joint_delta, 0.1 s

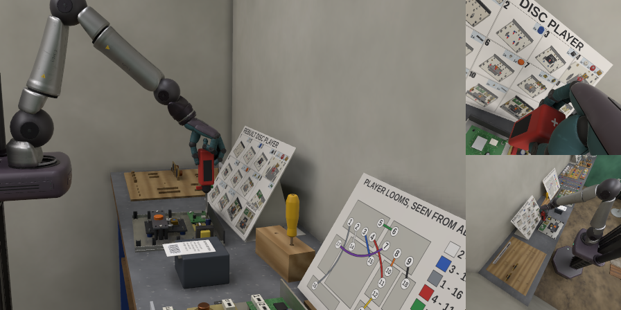R joints 2 19 -9 112 20 12 -21, 551 -66 1027, 0 0 -100, 99 -13 1, 36, tips 13 20 124, 24 70 126, 7 72 125, -10 43 56, -22 42 51. Torso joints 718. Base. Camera 216 -1545 1368, 27 94 -21, 96 -27 1

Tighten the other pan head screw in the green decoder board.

R470491467498485514530485t517534488i497483495m499481493r500499500l501499501 B500500500
